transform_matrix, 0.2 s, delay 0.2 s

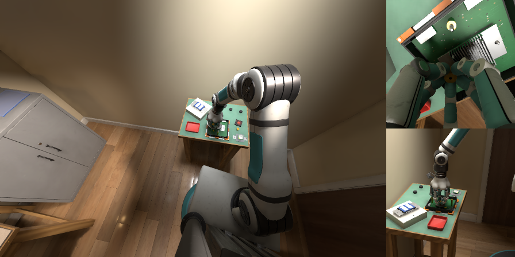R 526 226 52, 0 0 -100, -98 -18 0, 16, tips 0 -15 146, 15 -5 146, 9 13 147, -10 13 146, -15 -5 147. Camera 7 210 834, 48 16 -86, 31 -95 0
matrix: 0.180 -0.984 -0.003 0.526 -0.984 -0.180 -0.001 0.226 0.000 0.003 -1.000 0.052; gripper: 0.016; thumb: 0.000 -0.015 0.146; index: 0.015 -0.005 0.146; middle: 0.009 0.013 0.147; ring: -0.010 0.013 0.146; little: -0.015 -0.005 0.147

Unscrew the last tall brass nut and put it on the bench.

matrix: 0.202 -0.979 -0.003 0.526 -0.979 -0.202 -0.001 0.227 0.000 0.003 -1.000 0.054; gripper: 0.021; thumb: 0.000 -0.019 0.146; index: 0.018 -0.007 0.146; middle: 0.011 0.015 0.146; ring: -0.012 0.015 0.146; little: -0.018 -0.006 0.146
